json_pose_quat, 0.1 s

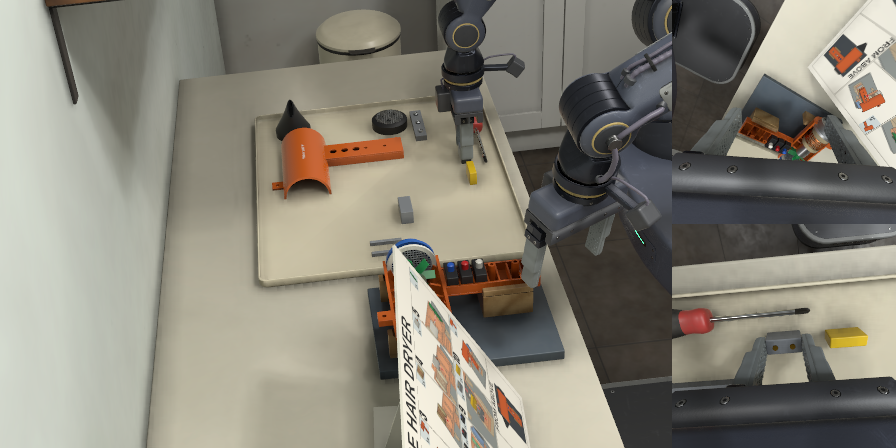R 372 -298 790, 0 0 -100, 0 100 0, 37. L 344 277 977, 10 -18 -98, 88 47 0, 90. Base. Camera 617 1322 1810, -1 -81 -58, -99 7 -9
{"right": {"position": [0.372, -0.298, 0.790], "rotation": [0.001, -0.001, 1.000, 0.002], "gripper": 0.037}, "left": {"position": [0.344, 0.277, 0.977], "rotation": [0.088, 0.510, 0.854, -0.054], "gripper": 0.090}, "base": [0.000, 0.000, 0.000]}

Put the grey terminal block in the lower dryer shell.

{"right": {"position": [0.372, -0.298, 0.796], "gripper": 0.033}}
